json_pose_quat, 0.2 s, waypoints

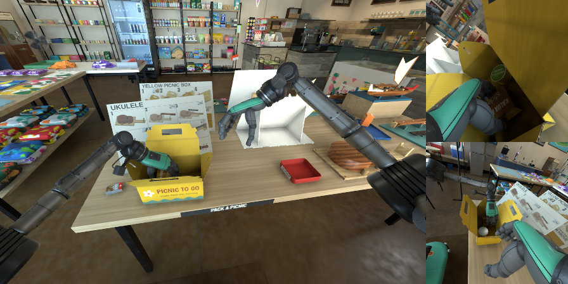R 517 -138 251, -30 17 -94, 51 86 -1, 70, tips 15 4 125, 21 89 126, 4 89 126, -12 89 122, -26 87 110. L 569 118 38, 9 0 -100, 2 100 0, 53, tips 15 -13 124, 21 -81 125, 4 -81 125, -12 -80 121, -27 -81 109. Base. Camera 123 -12 532, 80 -11 -59, -13 -99 1
{"right": {"position": [0.517, -0.138, 0.251], "rotation": [0.169, -0.261, -0.949, -0.044], "gripper": 0.070, "thumb": [0.015, 0.004, 0.125], "index": [0.021, 0.089, 0.126], "middle": [0.004, 0.089, 0.126], "ring": [-0.012, 0.089, 0.122], "little": [-0.026, 0.087, 0.110]}, "left": {"position": [0.569, 0.118, 0.038], "rotation": [0.045, 0.008, 0.999, -0.001], "gripper": 0.053, "thumb": [0.015, -0.013, 0.124], "index": [0.021, -0.081, 0.125], "middle": [0.004, -0.081, 0.125], "ring": [-0.012, -0.080, 0.121], "little": [-0.027, -0.081, 0.109]}, "base": [0.000, 0.000, 0.000]}

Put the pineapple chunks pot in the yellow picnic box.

{"right": {"little": [-0.027, 0.091, 0.108]}, "left": {"position": [0.569, 0.118, 0.036], "rotation": [0.046, 0.009, 0.999, 0.004], "gripper": 0.038, "thumb": [0.015, -0.032, 0.121], "index": [0.021, -0.073, 0.125], "middle": [0.004, -0.076, 0.124], "ring": [-0.012, -0.077, 0.121]}}
